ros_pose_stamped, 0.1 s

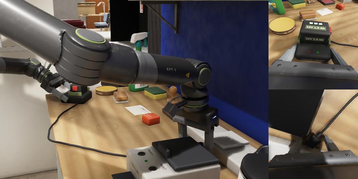R 368 -715 883, 11 -3 -99, 31 95 0, 67. L 650 -86 873, 19 -82 -55, -97 -22 0, 100. Camera -389 -915 1264, 86 43 -27, 45 -89 -1
right_pose: {position: {x: 0.3683, y: -0.7155, z: 0.8834}, orientation: {x: 0.158, y: 0.986, z: -0.008, w: 0.058}}
right_gripper: {position: 0.0666}
left_pose: {position: {x: 0.6505, y: -0.0857, z: 0.8725}, orientation: {x: 0.688, y: -0.548, z: 0.372, w: 0.297}}
left_gripper: {position: 0.0998}

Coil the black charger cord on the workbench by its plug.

right_pose: {position: {x: 0.3684, y: -0.7156, z: 0.8810}, orientation: {x: 0.159, y: 0.985, z: -0.010, w: 0.061}}
right_gripper: {position: 0.0275}
left_pose: {position: {x: 0.6506, y: -0.0856, z: 0.8728}, orientation: {x: 0.688, y: -0.548, z: 0.372, w: 0.296}}
left_gripper: {position: 0.0850}
